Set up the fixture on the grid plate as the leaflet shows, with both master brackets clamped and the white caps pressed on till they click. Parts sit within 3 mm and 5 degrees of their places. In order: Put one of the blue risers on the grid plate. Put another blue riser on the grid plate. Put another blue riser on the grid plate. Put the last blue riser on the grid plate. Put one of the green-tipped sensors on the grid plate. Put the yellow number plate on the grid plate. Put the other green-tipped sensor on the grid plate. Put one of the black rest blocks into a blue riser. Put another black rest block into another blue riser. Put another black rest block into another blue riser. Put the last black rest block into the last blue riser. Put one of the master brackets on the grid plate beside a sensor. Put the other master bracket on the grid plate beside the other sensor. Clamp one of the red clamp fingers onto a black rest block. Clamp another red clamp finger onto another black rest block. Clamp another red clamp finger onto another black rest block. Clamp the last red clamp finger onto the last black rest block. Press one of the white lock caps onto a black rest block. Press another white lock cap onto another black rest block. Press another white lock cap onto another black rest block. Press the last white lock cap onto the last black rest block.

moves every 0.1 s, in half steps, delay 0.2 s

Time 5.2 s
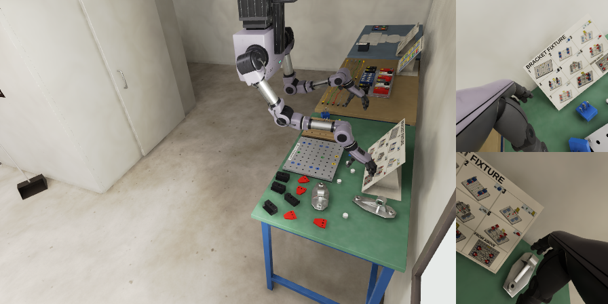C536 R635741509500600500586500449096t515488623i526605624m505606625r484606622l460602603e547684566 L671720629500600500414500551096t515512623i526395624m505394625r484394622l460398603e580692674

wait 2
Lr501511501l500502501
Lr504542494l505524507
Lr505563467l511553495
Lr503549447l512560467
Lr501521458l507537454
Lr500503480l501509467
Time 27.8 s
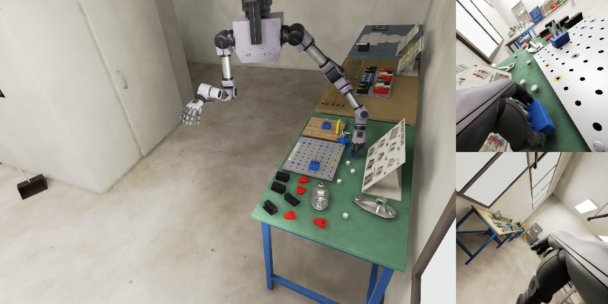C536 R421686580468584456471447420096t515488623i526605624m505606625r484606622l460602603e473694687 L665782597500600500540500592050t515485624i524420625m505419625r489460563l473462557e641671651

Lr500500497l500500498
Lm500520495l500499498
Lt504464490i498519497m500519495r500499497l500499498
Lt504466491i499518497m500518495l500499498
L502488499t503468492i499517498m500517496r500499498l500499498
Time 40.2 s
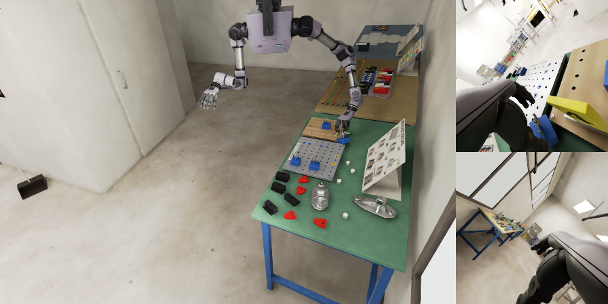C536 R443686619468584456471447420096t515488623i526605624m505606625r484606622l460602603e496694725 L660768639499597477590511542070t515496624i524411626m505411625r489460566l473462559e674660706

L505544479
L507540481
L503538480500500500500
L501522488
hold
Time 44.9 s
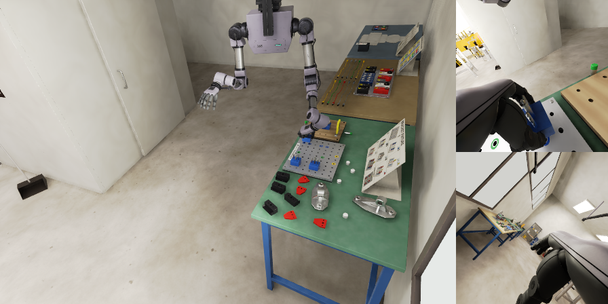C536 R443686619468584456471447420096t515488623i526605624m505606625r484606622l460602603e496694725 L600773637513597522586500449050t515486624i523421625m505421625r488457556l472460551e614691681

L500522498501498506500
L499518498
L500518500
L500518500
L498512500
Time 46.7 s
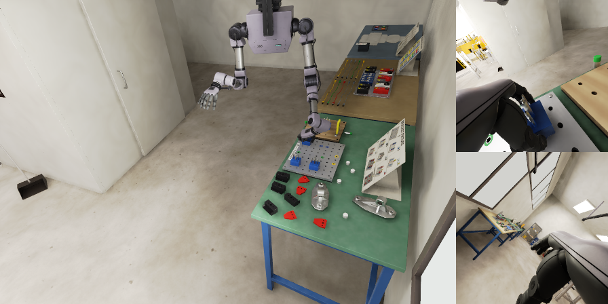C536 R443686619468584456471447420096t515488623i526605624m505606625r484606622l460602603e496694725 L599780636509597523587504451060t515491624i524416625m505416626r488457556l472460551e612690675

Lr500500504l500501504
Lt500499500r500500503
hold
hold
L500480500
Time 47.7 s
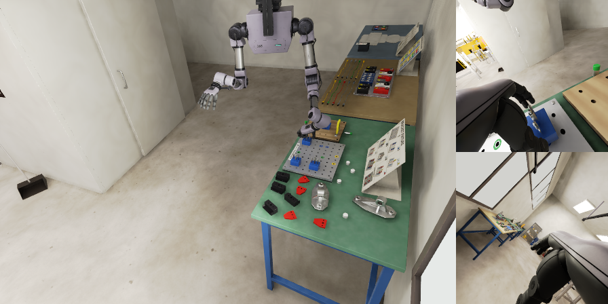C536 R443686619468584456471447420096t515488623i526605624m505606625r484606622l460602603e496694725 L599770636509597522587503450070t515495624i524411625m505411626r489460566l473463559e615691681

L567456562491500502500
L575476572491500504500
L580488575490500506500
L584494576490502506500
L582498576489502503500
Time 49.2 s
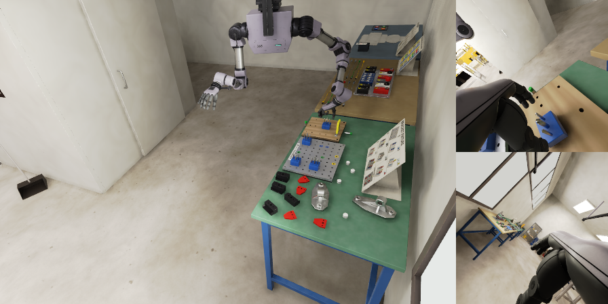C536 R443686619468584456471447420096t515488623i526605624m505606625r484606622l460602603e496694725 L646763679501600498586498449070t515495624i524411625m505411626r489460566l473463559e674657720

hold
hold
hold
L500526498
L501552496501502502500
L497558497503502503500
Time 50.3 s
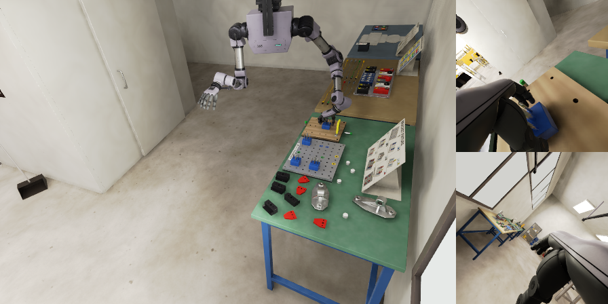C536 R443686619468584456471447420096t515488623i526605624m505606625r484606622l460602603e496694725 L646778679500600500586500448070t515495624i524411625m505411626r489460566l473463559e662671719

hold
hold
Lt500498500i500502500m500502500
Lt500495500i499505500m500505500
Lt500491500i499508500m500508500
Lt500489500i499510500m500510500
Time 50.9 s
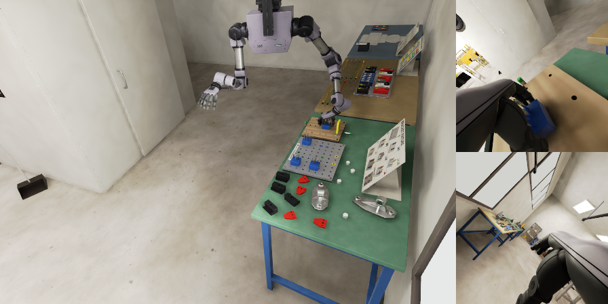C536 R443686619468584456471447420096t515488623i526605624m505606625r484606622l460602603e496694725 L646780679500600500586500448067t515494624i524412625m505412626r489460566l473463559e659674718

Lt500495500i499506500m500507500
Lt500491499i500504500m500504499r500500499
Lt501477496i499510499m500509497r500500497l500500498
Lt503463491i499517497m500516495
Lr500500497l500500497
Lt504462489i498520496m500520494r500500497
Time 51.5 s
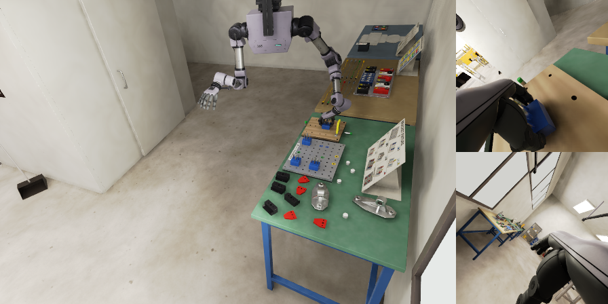C536 R443686619468584456471447420096t515488623i526605624m505606625r484606622l460602603e496694725 L647780679500600500586500448051t515486624i524420625m505420625r489460565l473463559e659674718

Ll500500498
Lr500500497l500500498
Lm500519495l500500498
L498496500t504464490r500499497l500499498
L500480500
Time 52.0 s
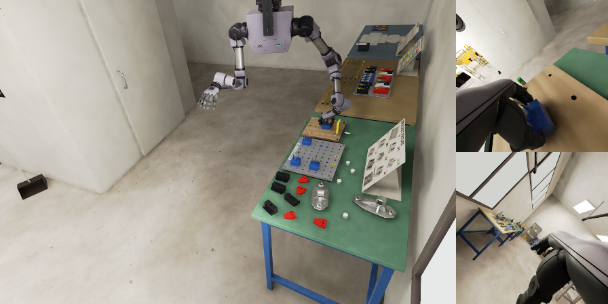C536 R443686619468584456471447420096t515488623i526605624m505606625r484606622l460602603e496694725 L647780679500600500586500448050t515485624i523420625m505420625r489460560l473463555e659674718

L500458498t503466491i499518497m500517495r500499498l500499498
L498438491t503468492i499517497m500516496r500499499
L493426480t503470492i499516497m500515496r500499499l500499499
L484424455t503471493i499515498r500499499l500499499
L476434430r500499499l500499499
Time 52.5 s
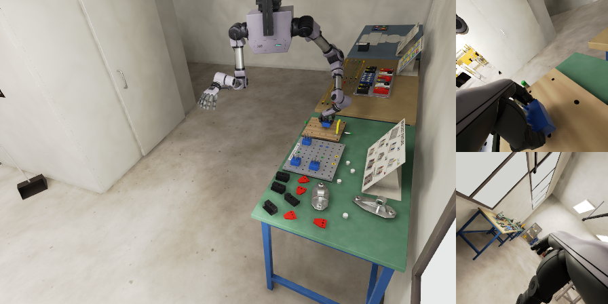C536 R443686619468584456471447420096t515488623i526605624m505606625r484606622l460602603e496694725 L646773678500600500586500448050t515485625i523420625m505420625r488459557l473462552e665668719

L468452412t503470493l500499499
L464470405
L463484400t503469492i499516497
L464494396500498500500
L465502399
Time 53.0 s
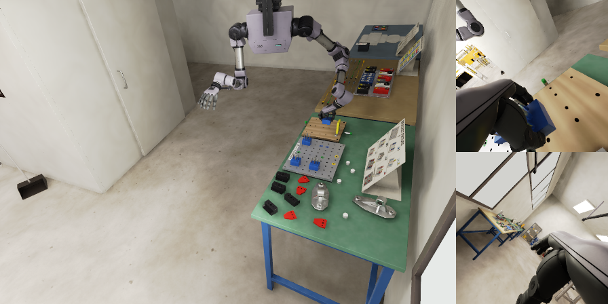C536 R443686619468584456471447420096t515488623i526605624m505606625r484606622l460602603e496694725 L640758660500600500586500448050t515485624i523420625m505420625r488457556l472460551e669665710

L463510400t503468492i499517497m500516496
L464522403
L467532407
L474542430
L483550453
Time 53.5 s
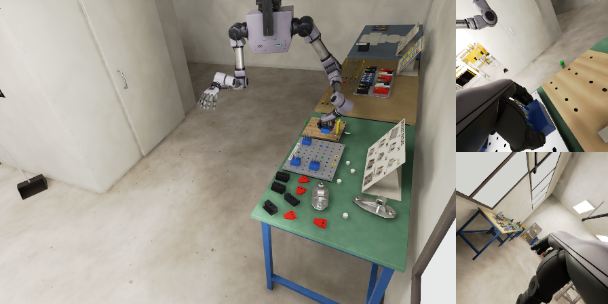C536 R443686619468584456471447420096t515488623i526605624m505606625r484606622l460602603e496694725 L630760633500600500586500449050t515485624i523420625m505421625r488457556l472460551e650681691

L492548475
L497540487
L499522496
L500506500
hold
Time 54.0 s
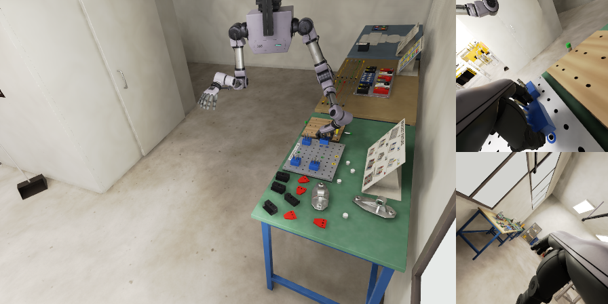C536 R443686619468584456471447420096t515488623i526605624m505606625r484606622l460602603e496694725 L626772622500600500586501449050t515485624i523420625m505421625r488457556l472460551e634684674

hold
L502510499499502498500
L500520498499504498500
L498522500
L500518498
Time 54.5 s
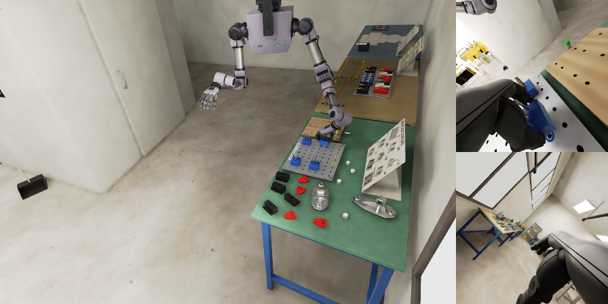C536 R443686619468584456471447420096t515488623i526605624m505606625r484606622l460602603e496694725 L626774622501600499586499449050t515485624i523420625m505421625r488457556l472460551e632684673

L502518499
L500516500
L500510500
L500504500
hold
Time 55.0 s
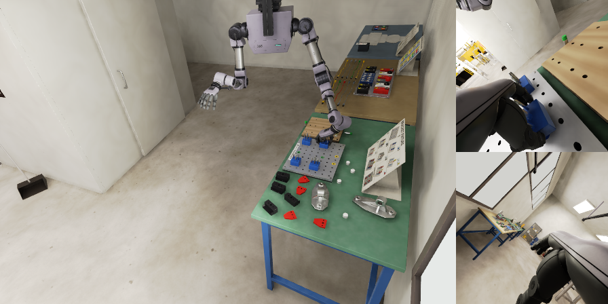C536 R443686619468584456471447420096t515488623i526605624m505606625r484606622l460602603e496694725 L626780622501600499585499448050t515485624i523420625m505421625r488457556l472460551e628683667

hold
Lt503475495i499513498m500512497
Lt501492499i500504499m500504499
Lt500501500i500499500m500499500
hold
Li500499500
Lt500501500m500499500
Lt500502500i500497500m500497500
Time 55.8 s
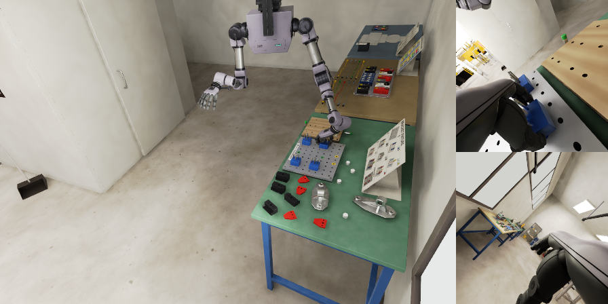C536 R443686619468584456471447420096t515488623i526605624m505606625r484606622l460602603e496694725 L626780622501600499585499448055t515488624i524418625m505419625r488457556l472460551e628683667

L500502500t500507500i501494500m500493500r500501503l500501502
Lt500508500i501491500m500491500r500501505l500501504
L500500500t500506500i501494500m500495500r500501505l500501505
Lt500502500i500499500m500499500r500501506l500501505
Lr500501505l500501504
Lr500501504l500501503
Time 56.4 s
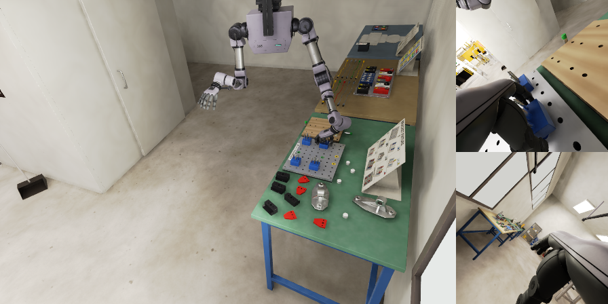C536 R443686619468584456471447420096t515488623i526605624m505606625r484606622l460602603e496694725 L626781622501600499585499448071t515496625i524410625m505410625r488459561l473461555e628683667

hold
hold
L500474498l500500501
L500446498
L501434502
L500434502
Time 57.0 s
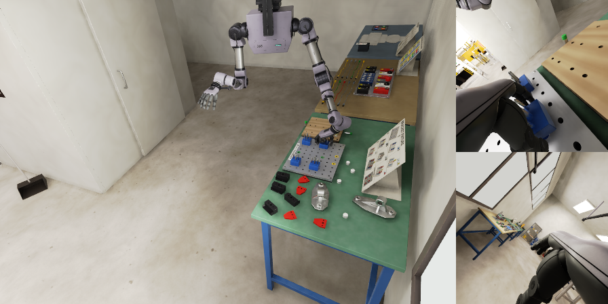C536 R443686619468584456471447420096t515488623i526605624m505606625r484606622l460602603e496694725 L626779621501600499585499448070t515496625i524411625m505411625r489460566l473462559e629684669

L498434501
L500438500
L500460502
hold
hold
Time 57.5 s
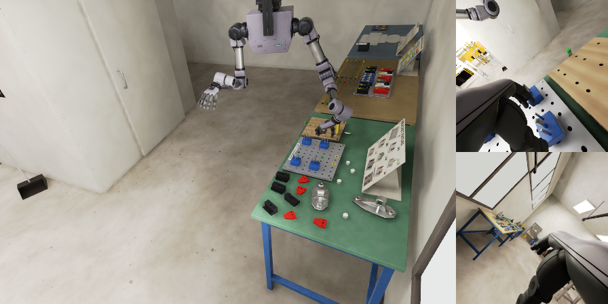C536 R443686619468584456471447420096t515488623i526605624m505606625r484606622l460602603e496694725 L626761621502600499585498448070t515496625i524411625m505411625r489460566l473462560e640684680

hold
L499490514t500499500i500503500m500502500
L495480536t500495500i499506500m500505500
L491480562t500492500i499509500m500508500
L486486581t500490500i499510500m500510500
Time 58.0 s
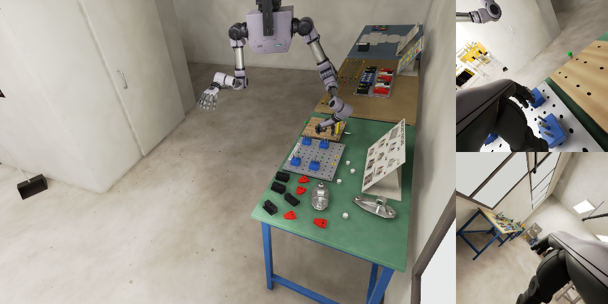C536 R443686619468584456471447420096t515488623i526605624m505606625r484606622l460602603e496694725 L625759622501600499585499448069t515496624i524412625m505411625r489460566l473462560e642684682

L485490595t500489500i499510500m500511500
L482494605t500490500i499510500m500511500
L481496609501498502500t500491500i500505500m500505500
L482498607t500497500i500503500m500504500
L484502607i500501500m500501500
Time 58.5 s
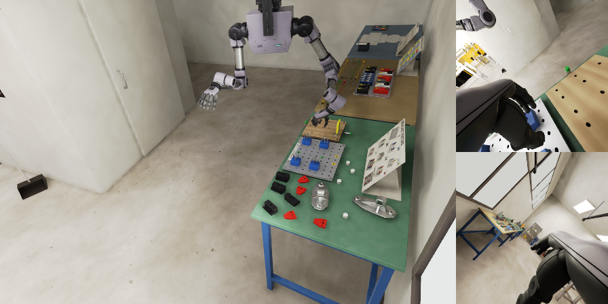C536 R443686619468584456471447420096t515488623i526605624m505606625r484606622l460602603e496694725 L622755645502600499585498448040t515482625i523427625m505426626r489460566l473462560e653680704

L481504609t500495499i500504500m500505499l500500499
L481508611t500499500i500501500m500501500l500501500
L482516605t500495499i500502499m500502499l500500499
L483526603t500501500i500499500m500498500l500500501
L484536599502498500500m500499500
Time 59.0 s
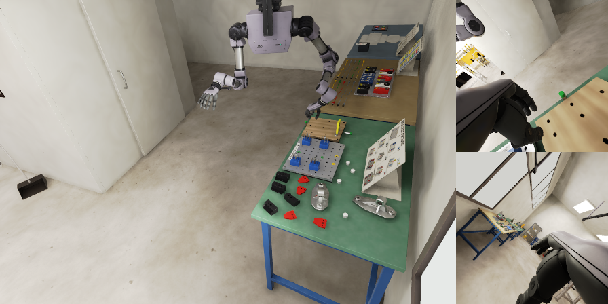C536 R443686619468584456471447420096t515488623i526605624m505606625r484606622l460602603e496694725 L617755674501600499586499448029t515475624i522431625m505432625r489460566l473462559e657673727

L487546577
L490554555
L492550531
L497542514
L499524504
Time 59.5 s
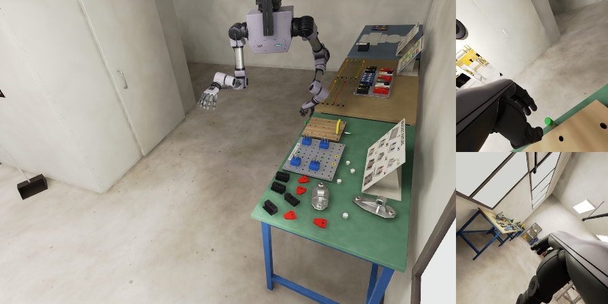C536 R443686619468584456471447420096t515488623i526605624m505606625r484606622l460602603e496694725 L613766696500600500586500449031t515476624i522431625m505430625r489460566l473462560e646672745

hold
hold
hold
L500520500
L500540500500500502500
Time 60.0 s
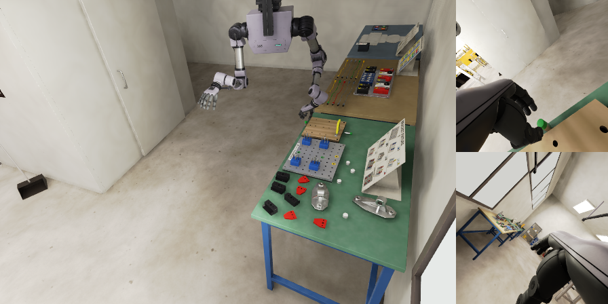C536 R443686619468584456471447420096t515488623i526605624m505606625r484606622l460602603e496694725 L613772698501600500586500449031t515476624i522431625m505430625r489460566l473462560e642674745

L499544498
L500536498
L500520500
hold
hold
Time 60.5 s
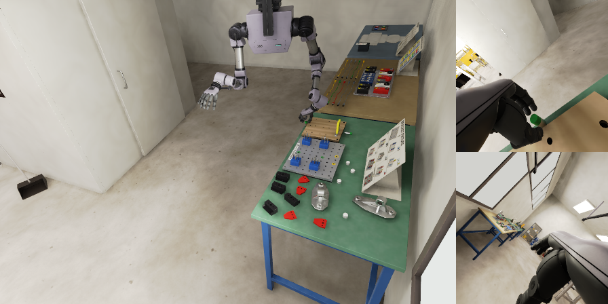C536 R443686619468584456471447420096t515488623i526605624m505606625r484606622l460602603e496694725 L613780698500600500586500449031t515476624i522431625m505430625r489460566l473462560e638678741

hold
Lt500499500i500501500m500501500
Lt500496500i500504500m500504500
Li500505500m500504500
Lt500496500i500505500m500505500
Lt500497500i500505500m500505500
Lt500497500i500505500m500505500
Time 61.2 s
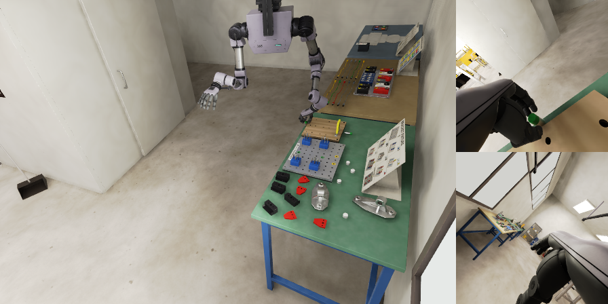C536 R443686619468584456471447420096t515488623i526605624m505606625r484606622l460602603e496694725 L613781698500600500586500449025t515473624i522434625m505434625r489460566l473462560e638678741

Lt500497500i500505500m500505500
Lt500496500i500505500m500505500
Lt500496500i500505500m500505500
Lt500501500i500500499m500502500
Lt501492497i500504498m500503498l500500499
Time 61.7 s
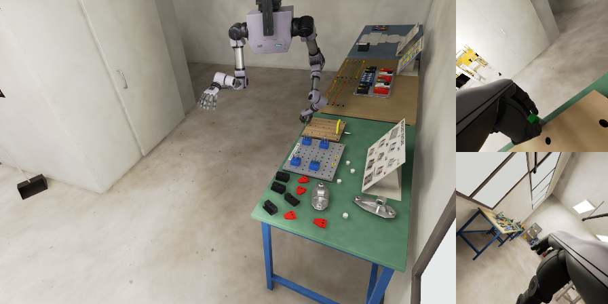C536 R443686619468584456471447420096t515488623i526605624m505606625r484606622l460602603e496694725 L613781698500600500586500449014t515469624i522441626m505441625r489460566l473462560e638678741

Lt502483495i499507497m500506497r500500497l500500497
Lt502481494i499509497m500507496
Lr500500497l500500497
Li499510497m500508496r500500497l500500498
Lt501483494l500500498
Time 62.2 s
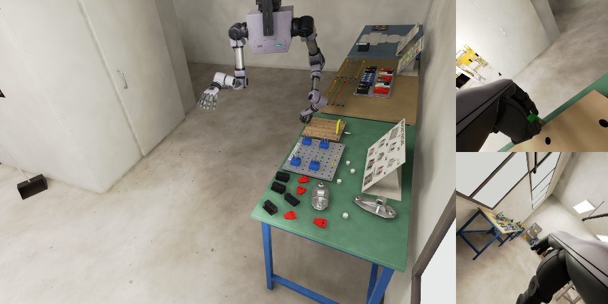C536 R443686619468584456471447420096t515488623i526605624m505606625r484606622l460602603e496694725 L613781698500600500586500449010t515467624i521442625m505442625r489460563l473462558e638678741

Lt501482494r500500497l500500498
L500498500i499510496m500509496r500499497l500500498
L500480500t502481494i499511496l500499498
L500460498500496500500t502481493r500499498l500499498
L503440495500488500500t502480493r500499498l500499498
